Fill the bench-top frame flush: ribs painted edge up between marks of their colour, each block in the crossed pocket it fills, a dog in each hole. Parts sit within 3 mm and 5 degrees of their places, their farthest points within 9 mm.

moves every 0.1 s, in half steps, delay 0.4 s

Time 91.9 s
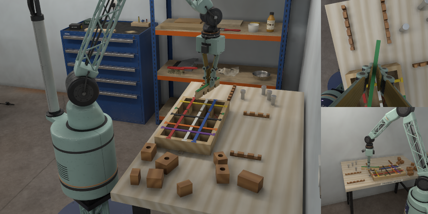C526 R556675680501600500582500443011e473511656

R477500459498422501500
R477498459498420501500
R476498457498422501500
R476500456498422501500
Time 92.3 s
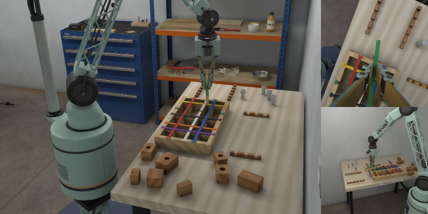C526 R552675672501600501600499498011e469509651

R473500454498424501500
R472500451498424501500
R469500447498428501500
R467506444496434501500
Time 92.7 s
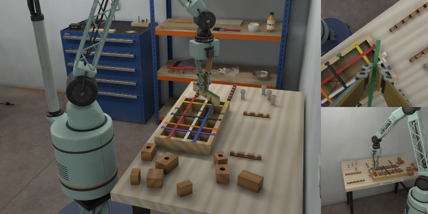C526 R547675664501600501586499551011e466507647

R467514442496456501500
R469522443496480501500
R476524457
R488524477
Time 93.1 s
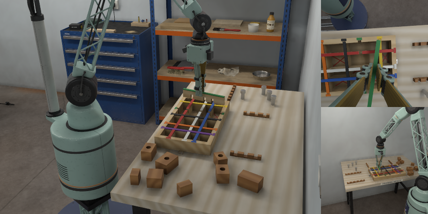C526 R541676653501600502548498588011e461505642

R495516493
R498506501498500501500
hold
hold
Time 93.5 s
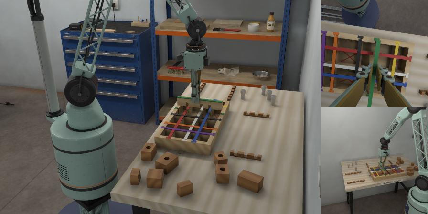C526 R535680643500600501535499594011e460504638

hold
R502502499
R502506499
R500510500
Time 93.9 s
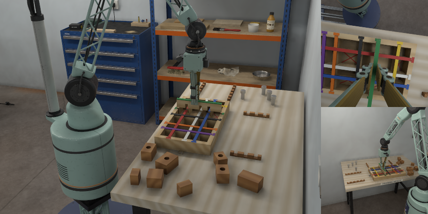C526 R535681643500600500534500594011e461504638

R500510500
R500510500
R500510500
R500512500
R500510500
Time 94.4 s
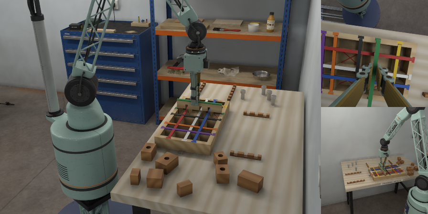C526 R535683643500600500535500594011e463505638

R500512500
R500512500500500500500
R500514500
R500514500
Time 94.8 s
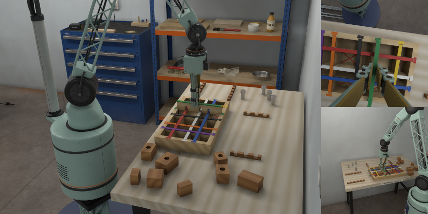C526 R535685643500600500535500594011e464506638

R500516500
R500516500
R500514500
R500514500
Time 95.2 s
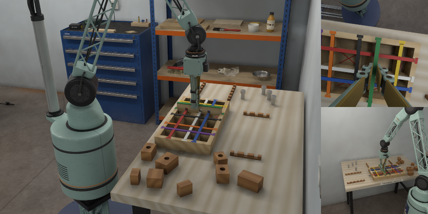C526 R535687643500600500534500594011e466506639

R500514500
R500516500
R500516500
R500514500
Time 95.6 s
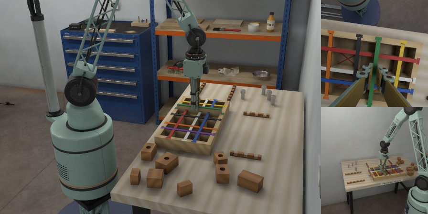C526 R535689643500600500535500594011e468507639

R500514500
R500514500
R500514500
R500514500
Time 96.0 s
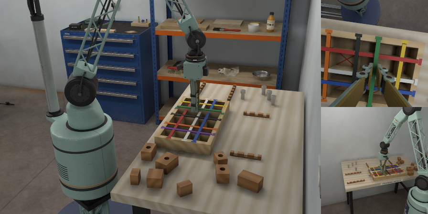C526 R535692643500600500535500594011e470508639

R500512500
hold
hold
R500500500
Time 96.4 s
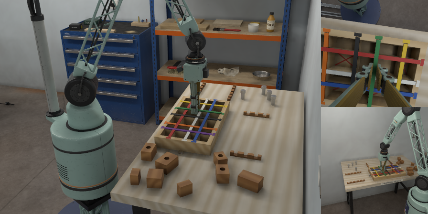C526 R535694643500600500535500594011e472509639

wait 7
R500500500500500500525
hold
hold
hold
hold
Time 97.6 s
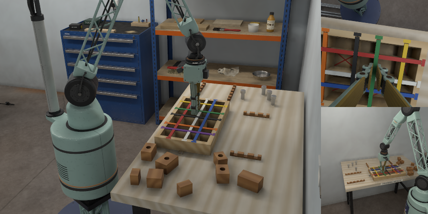C526 R535695643500600500535500594011e473509639

hold
R500498500
R500486500
R499470498
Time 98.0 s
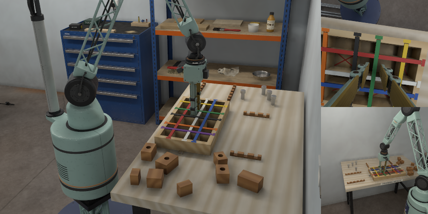C526 R535695643500600500535500594036e473509639

R502450482500502500500
R506440458500508500500
R511450422501518502500
R513472393501526502500
R517492373500534500500
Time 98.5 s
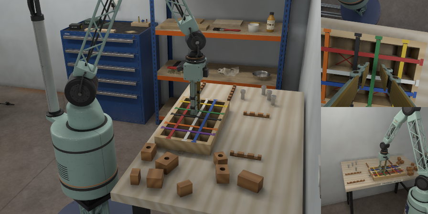C526 R535692643500600500535500594036e470508639

R515498368498540501500
R517500367496546501500
R517502369494548502500
R515502368494550500500
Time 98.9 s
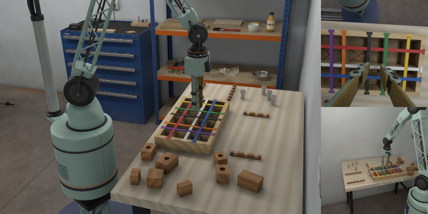C526 R537682629500600501545499590036e463505632

R517504367494552500500
R517502367494552502500
R517502367494552502500
R516502365494550500500
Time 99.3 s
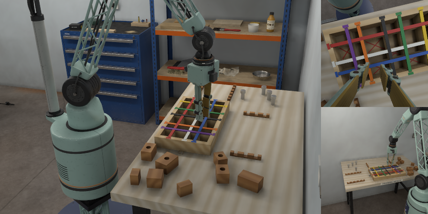C526 R540681602500600503570498572036e466507619

R516502365494548500500
R517502367494546500500
R517504369494542502500
R515504374494536500500
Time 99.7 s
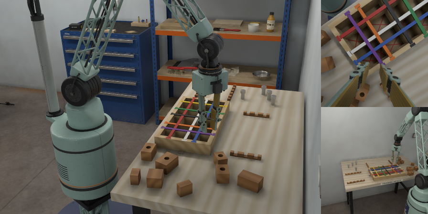C526 R543682576500600503591499542036e470511606

R517508380496530499500
R512516400496520499500
R511528422496512499500
R507532453494506500500
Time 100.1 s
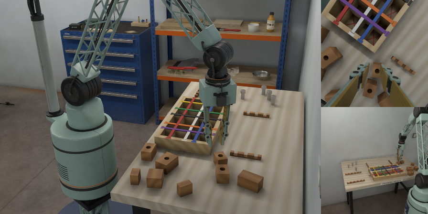C526 R546681549500600502599500511036e473516592

R503528478
R501516496
R499508498
R500502500
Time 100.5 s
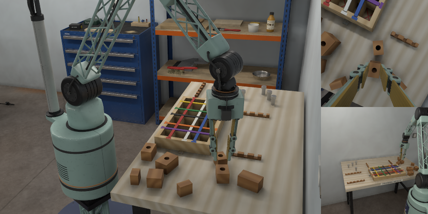C526 R549684528500600502600500495036e477522579

hold
R501500502500500500523
hold
hold
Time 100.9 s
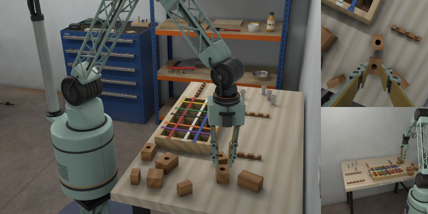C526 R549688525500600500600500494036e479524577

hold
hold
hold
R500502500
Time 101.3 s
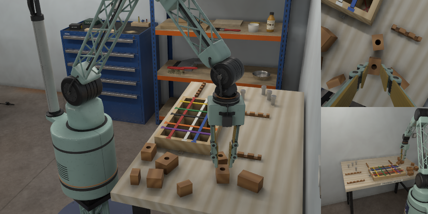C526 R549688525500600500600500494044e479524578

R499508498
R499516498
R499524498
R497526499
R497522499
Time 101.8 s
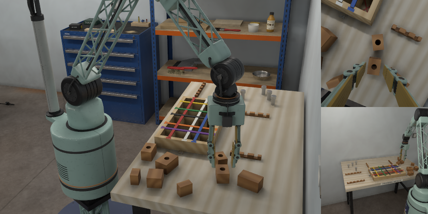C526 R549688525500600500600500494059e479524578

R500514500
hold
hold
R500500500
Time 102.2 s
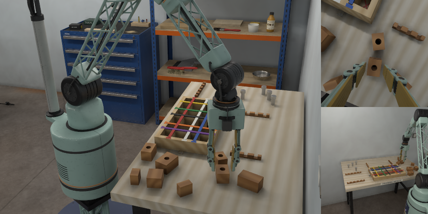C526 R549692525500600500600500494059e481526576

hold
R500502500500500500460
R500500500500500500460
R500502500500500500460
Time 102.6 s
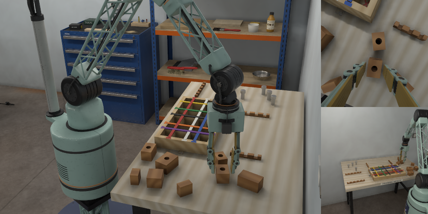C526 R549694525500600500600500494059e482527575

R500502500500500500460
R500502500500500500490
R500502500500500500490
R500500500500500500490
R500486500
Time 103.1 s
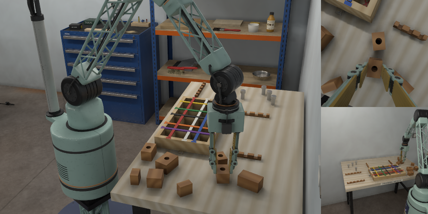C526 R549694525500600500600500494044e482527575

R500468500
R499442504
R498424511
R491422539500506500500
R484434569500512500500
R478458599501518502500
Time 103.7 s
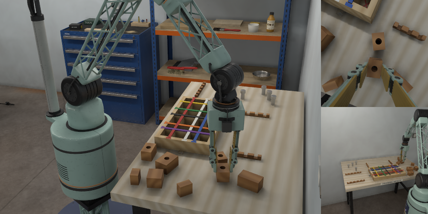C526 R549692525500600500600500494044e481526576

R474478613501522502500
R473494622503526501500
R472498624504526501500
R474502619505522502500
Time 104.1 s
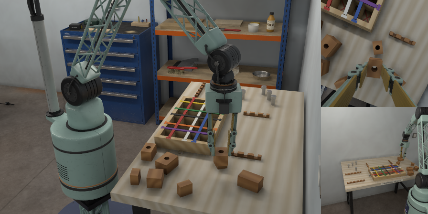C526 R547677532501600499600499490044e473517586

R476506612505516502500
R480512594505510502500
R482518574
R489524546
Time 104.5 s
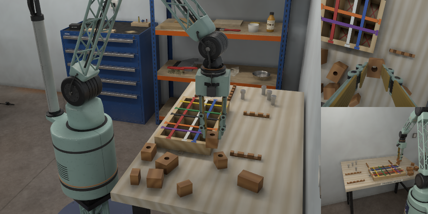C526 R542674556501600498596498473044e465510600

R495522523
R500514506
R501506502
hold
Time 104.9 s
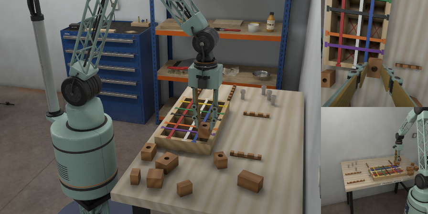C526 R538676576500600498594499465044e462507610

hold
R500500500
R500504500502500499500
R502508499
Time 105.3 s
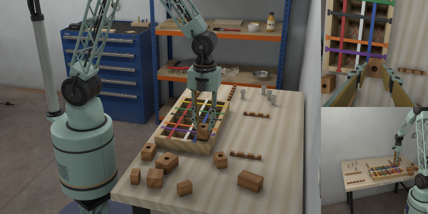C526 R537679579500600500594500465044e464507609

R501510497
R500510500
R500510500
R500512500
R498512501
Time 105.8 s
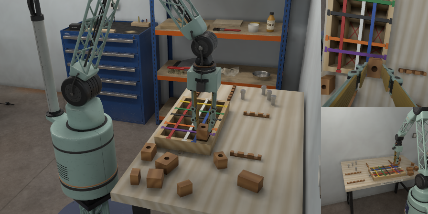C526 R537680579500600501594500465044e465508609

R500512500
R500512500
R500512500
R500512500
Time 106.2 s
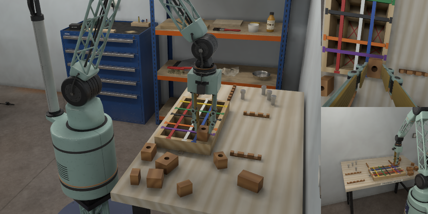C526 R537682579500600501594500465044e466509608

R500510500
R500510500
R500512500
R500512500
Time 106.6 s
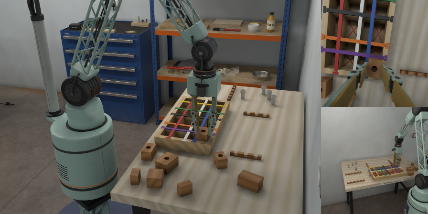C526 R537685579500600501594500465044e468509608

R500512500
R500510500
R500510500
hold
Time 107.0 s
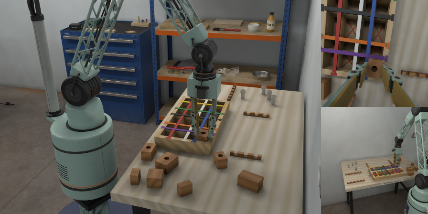C526 R537687579500600501594500465044e470510607

hold
R500500500
hold
hold
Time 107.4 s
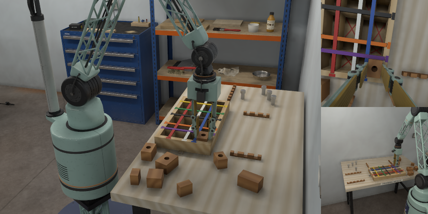C526 R537690579500600501594500465044e471511606

hold
hold
hold
R500500500500498500525
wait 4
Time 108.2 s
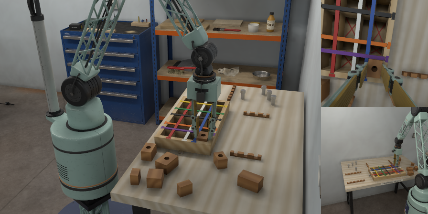C526 R537690579500600501594500465044e471511606

hold
R500490500
R500474500500502500500
R490462491500504500500
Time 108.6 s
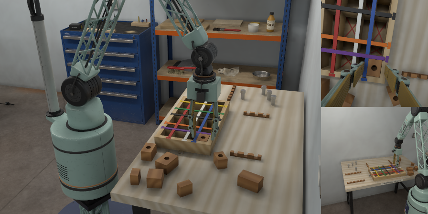C526 R537690579500600501594500466069e471511606

R475462477500508500500
R451472456500512500500
R427488437500518500500
R411498423501524502500
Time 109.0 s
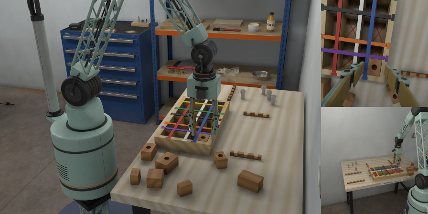C526 R537686579500600501594500465069e470510607

R403500418499528503500
R403502418497526503500
R404504419497524503500
R418512429497518503500
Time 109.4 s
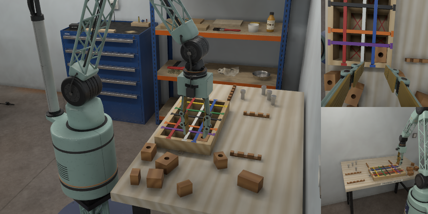C526 R526682569501600501590499456069e460507605

R434522445496510506500
R457528462496504506500
R478528480
R491520493
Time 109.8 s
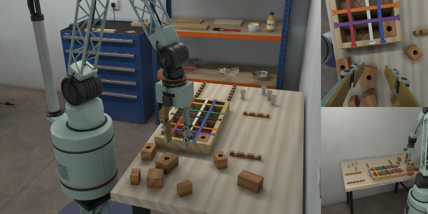C526 R506682552502600502581499441069e450505598

hold
hold
hold
R500510500
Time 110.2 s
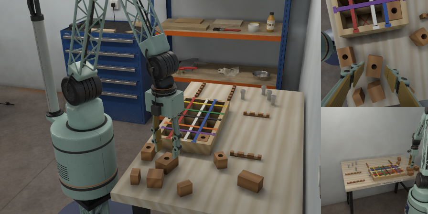C526 R498687546501600501579500438069e448506592

R497520499
R497526499500502500500
R498526501
R500520500
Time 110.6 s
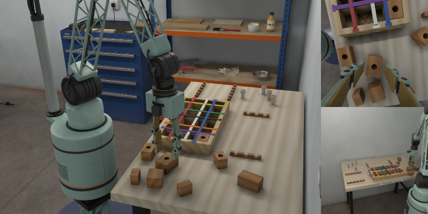C526 R498688546500600500579500438069e449506592

R500514500
R500506500
hold
hold
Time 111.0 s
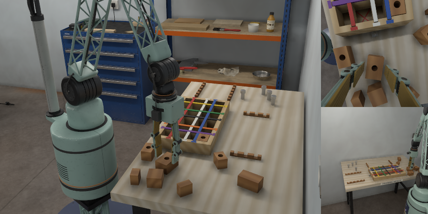C526 R498693546500600500578500438069e452508589

hold
R500502500500500500460
R500502500500500500460
R500502500500500500460
R500500500500500500460
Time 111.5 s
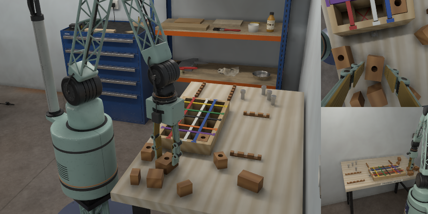C526 R498694545500600500578500438069e454509587

R500500500500500500490
R500496500500500500490
R500482500500500500490
R501460502
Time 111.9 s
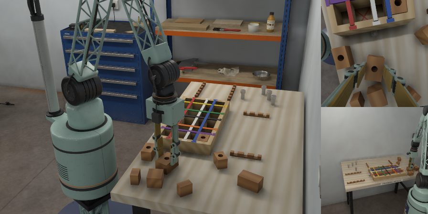C526 R498695545500600500578500438054e454509587

R503434508
R507418519500498500500
R518422551500494500500
R530440585500488500500
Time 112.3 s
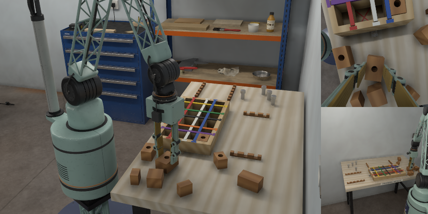C526 R498692545500600500578500438054e453508588

R539468611500484500500
R541486623503480501500
R543498627506480500500
R543500627508480499500
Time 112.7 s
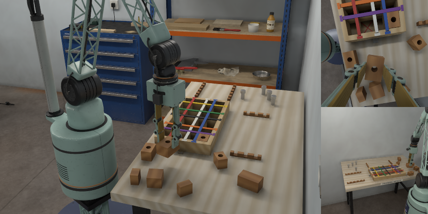C526 R501677552500600499580499440054e443503600

R542502625508480497500
R541502623508480497500
R541502623508482497500
R543504621508486497500
